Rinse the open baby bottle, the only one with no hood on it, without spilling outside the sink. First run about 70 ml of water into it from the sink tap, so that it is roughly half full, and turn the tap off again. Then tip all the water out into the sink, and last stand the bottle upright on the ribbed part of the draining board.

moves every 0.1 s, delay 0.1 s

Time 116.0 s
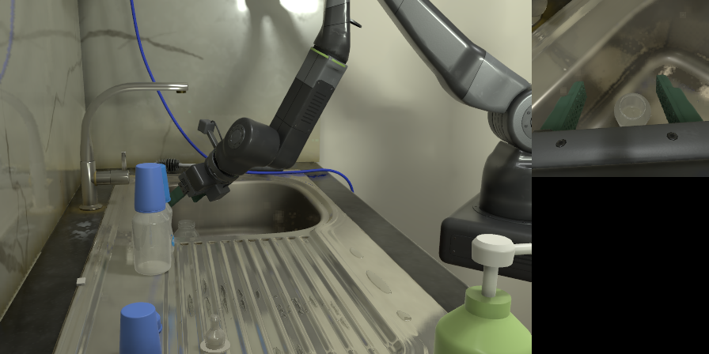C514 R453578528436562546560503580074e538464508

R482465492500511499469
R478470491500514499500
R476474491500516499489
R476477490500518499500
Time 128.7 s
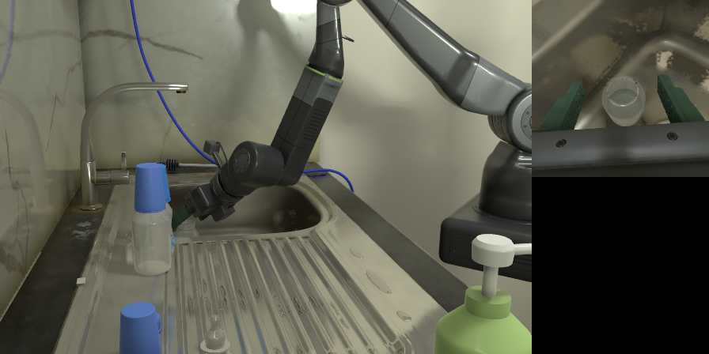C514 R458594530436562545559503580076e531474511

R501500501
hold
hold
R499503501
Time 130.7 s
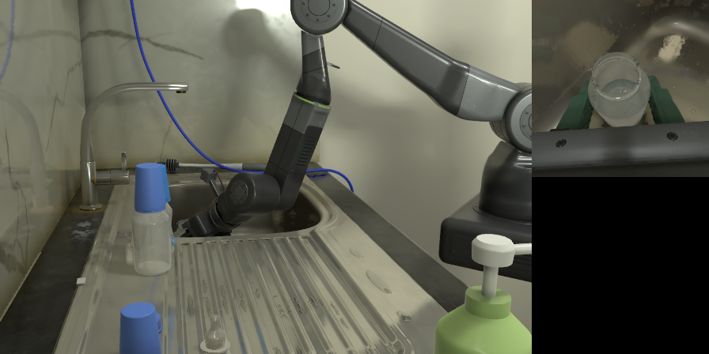C514 R455608532435562545558502581052e524486515

R502497500
R502494500500500500490
R504488499
R506483499
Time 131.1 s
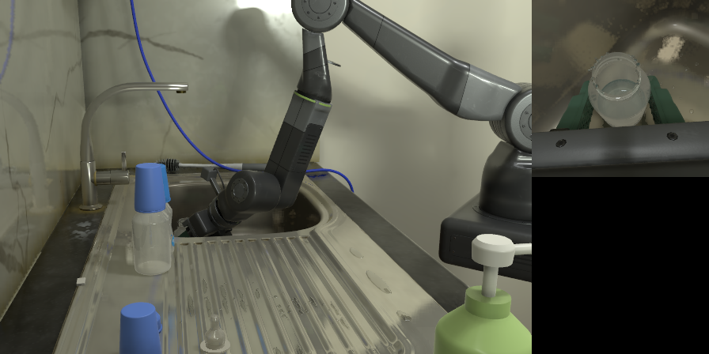C514 R456606532435562545558502581052e524485515

R507480500
R508480500
R507483500
R506489501
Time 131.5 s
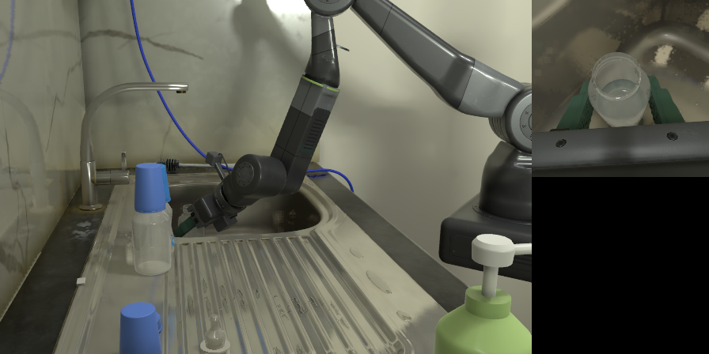C514 R458598531435562545558502581052e528478514

R503494501
hold
hold
R502496502503498499500
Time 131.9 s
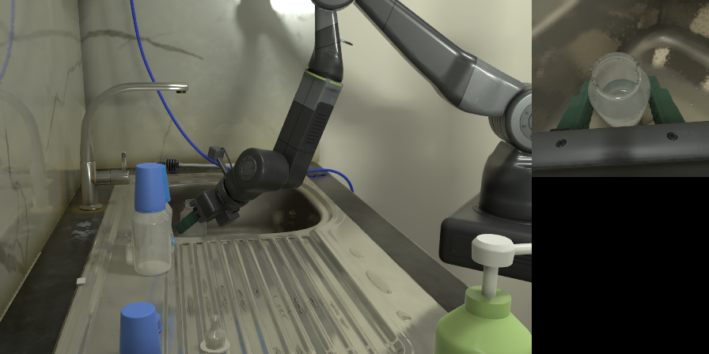C514 R459597532435562545558502581052e530476514

R502493504508495497500
R503487508515491495500
R503482511521487493500
R504478513526484490500
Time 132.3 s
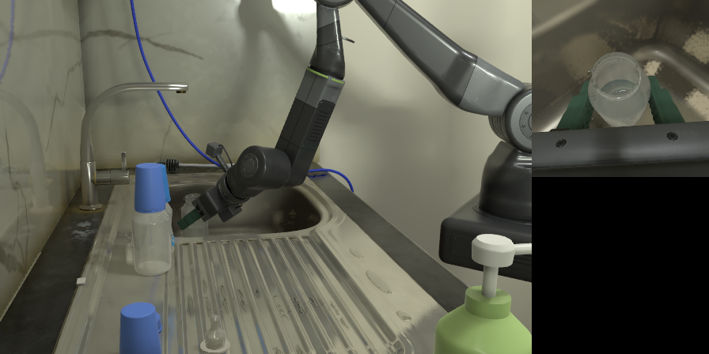C514 R460593534434558548549485586052e531474515

R504476514529482489500
R504476513530482489500
R505478512530483488500
R506481510530485488500
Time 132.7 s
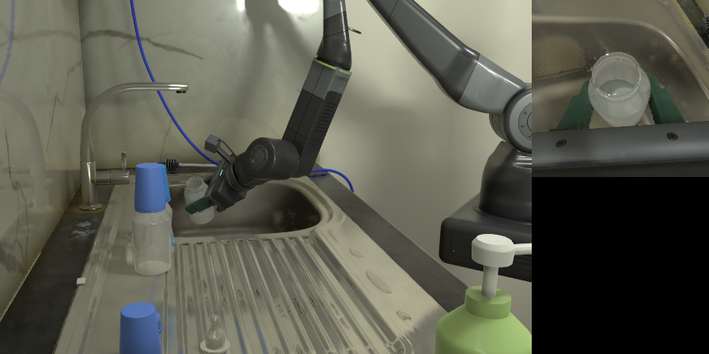C514 R461582540429546553516437576052e534470518

R506483509529487489500
R505485507528489489500
R506487506528490489500
R506487505528490489500
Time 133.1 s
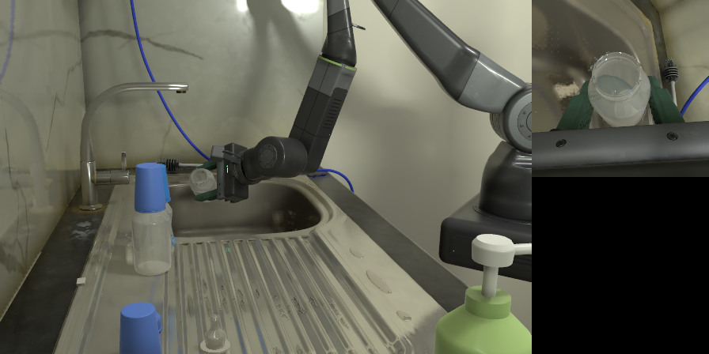C514 R463576544426534558491410542052e535469519

R506487505528490488500
R506487505528490488500
R506488504528491488500
R504490504529493488500
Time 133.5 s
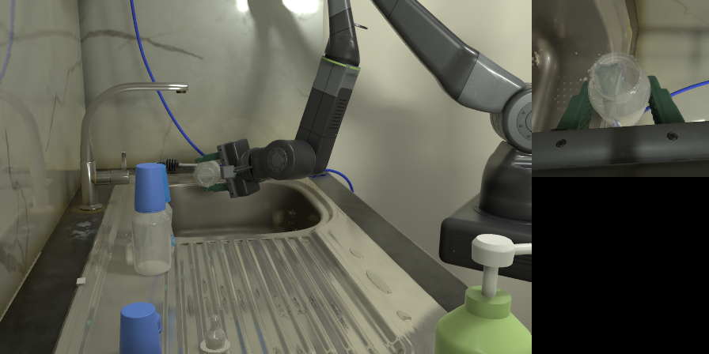C514 R465571545423525559472404504052e535469521

R503491503529494488500
R502493501529495488500
R501494500529497487500
R501494500529497487500
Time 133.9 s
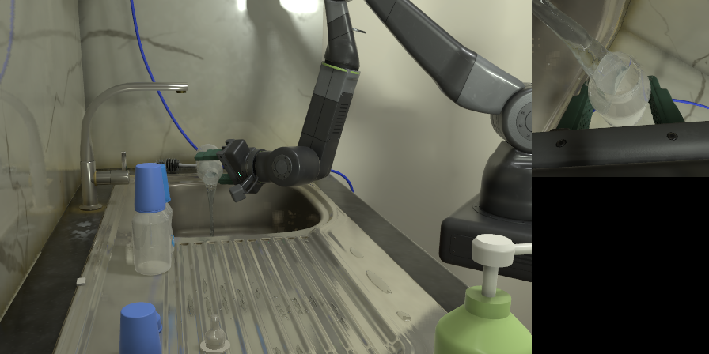C514 R466568546422512561454422456052e533472521

R501493500529497487500
R501494501528497488500
R501495500526498489500
R501495500522498491500
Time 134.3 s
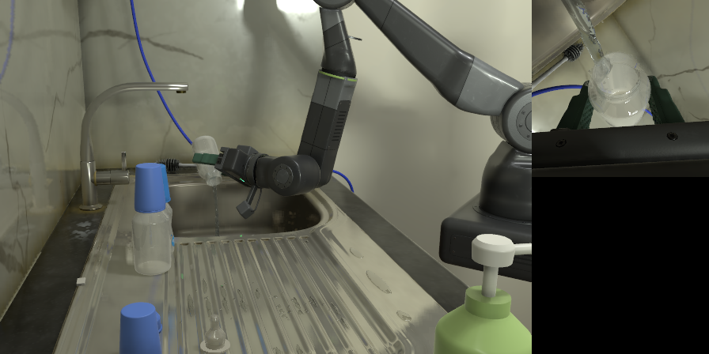C514 R466566546420502560446453430052e531475522

R501496499516498493500
R501498500509499496500
R501499500504500498500
R501499500502500500500
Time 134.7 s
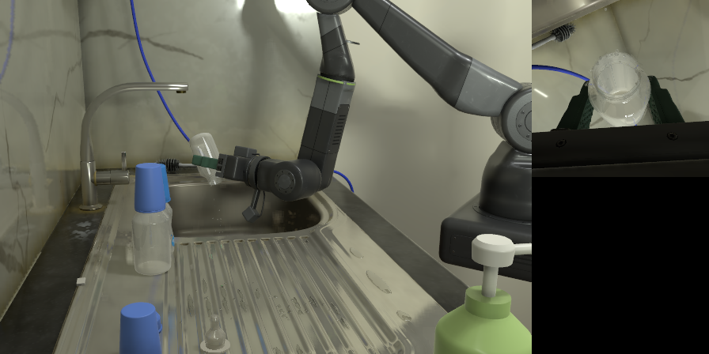C514 R466565546419497559444474422052e530477523

hold
R501499501500500500500
hold
hold
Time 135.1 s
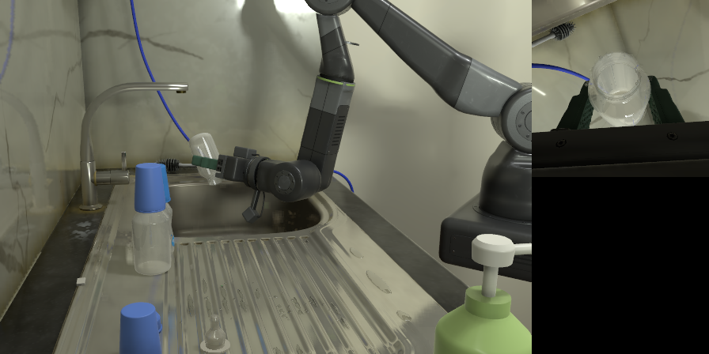C514 R466565546419497559444474421052e530477523

hold
hold
hold
hold
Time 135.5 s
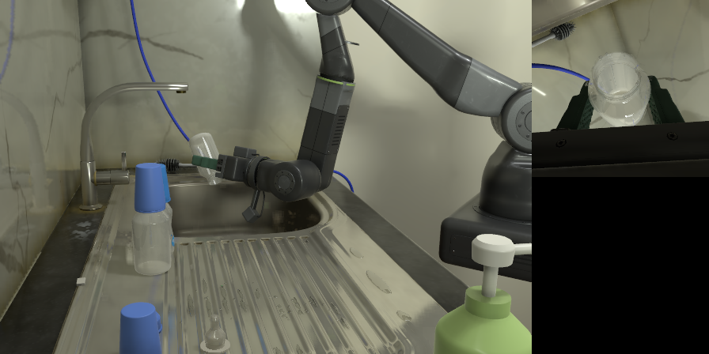C514 R466565546419497559444474421052e530477523

hold
R502498499495501502500
R503498498489501505500
R504497496481503509500
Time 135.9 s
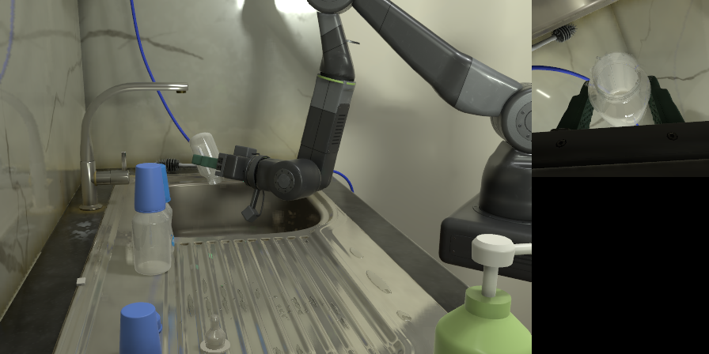C514 R466564546420498560444466424052e531476522

R505497495473504512500
R506496492466505515500
R507496492461506518500
R506496491458507519500
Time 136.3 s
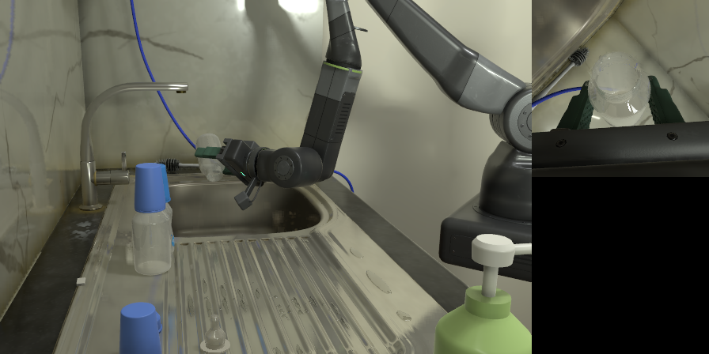C514 R468563543423509563450429450052e534471518

R506496490458507518500
R507495487459508518500
R507494484460509519500
R509495478461513519500
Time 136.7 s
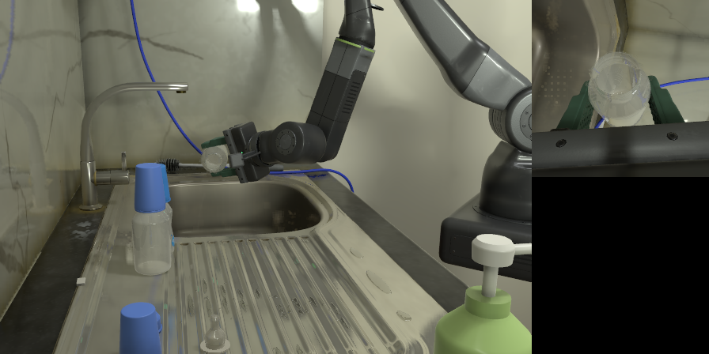C514 R470561537425529559477404517052e544459513

R511495471462516518500
R513494465463519517500
R514494462463520516500
R514494461463521516500
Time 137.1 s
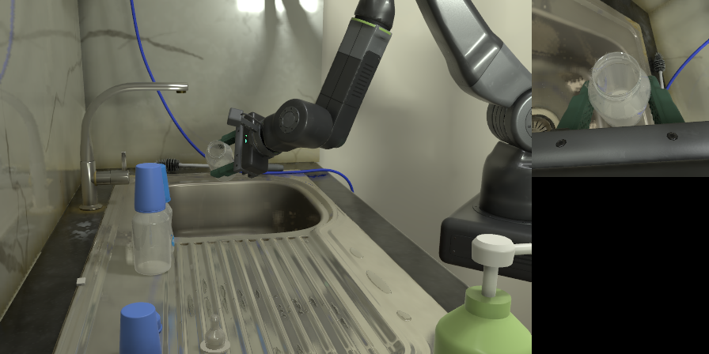C514 R475560522431544558512429569052e552451500

R513494460464521516500
R513496458467520514500
R513497457471517512500
R514498455478513509500
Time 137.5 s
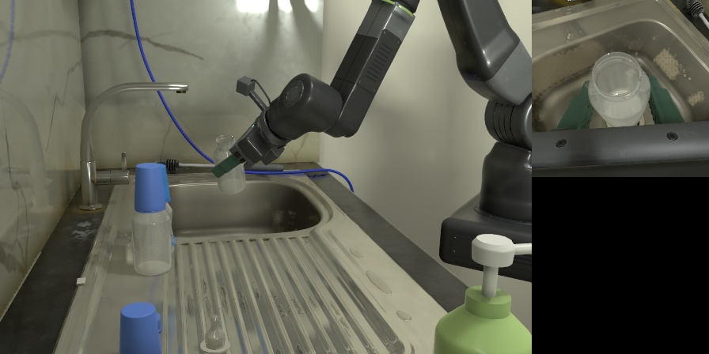C514 R480558506437557553544470585052e559447492

R514500454485509506500
R514502452491506504500
R515503451494504502500
R515503451496503501500
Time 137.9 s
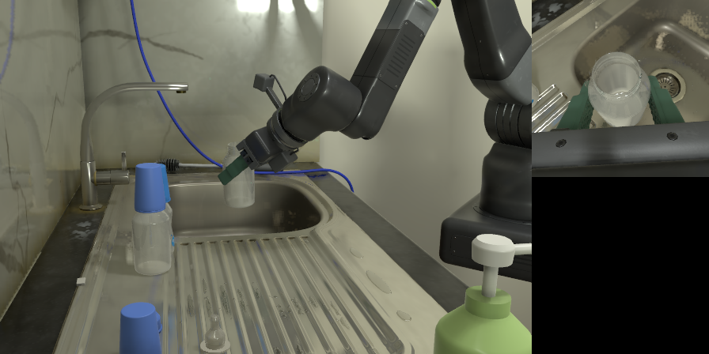C514 R486559485438562548556492582052e565446480

R514503451496503501500
R513507455496503501500
R511511461497503501500
R508516470498502501500
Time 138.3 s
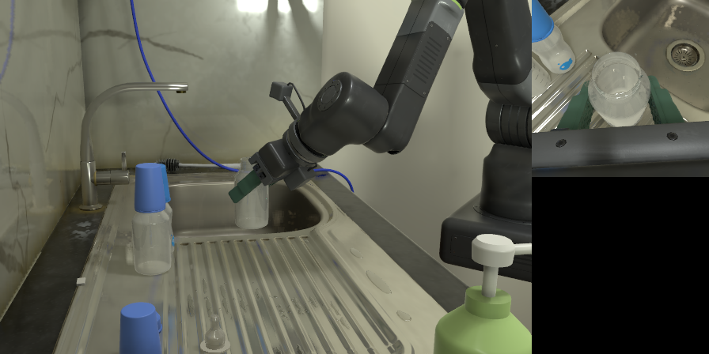C514 R492561464439564548560498580052e569448467

R505520478
R503519487499500500500
R502516493
R501510498
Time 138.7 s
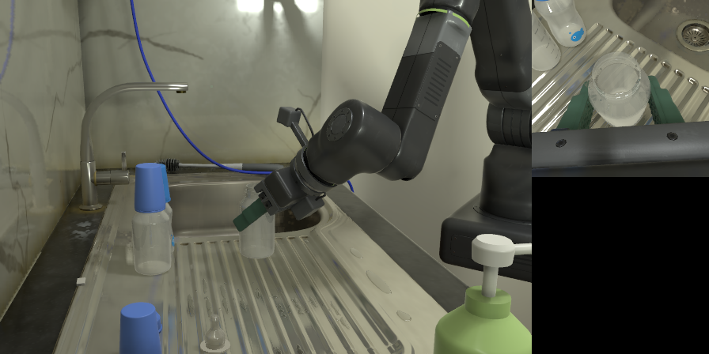C514 R494570455440564547562500579052e568454457

R500504500500500500538
R500501501
hold
hold
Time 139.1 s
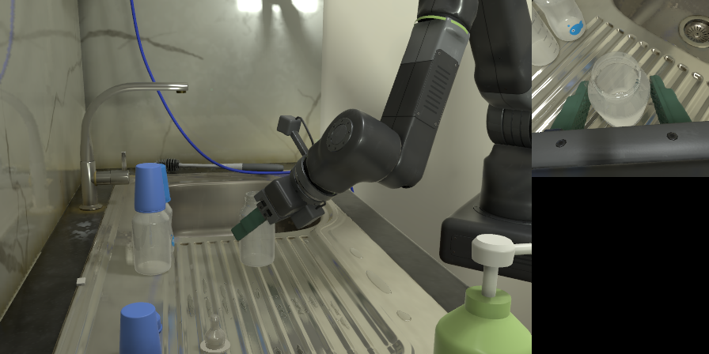C514 R494572455440564547562500579082e566456456

hold
hold
hold
hold
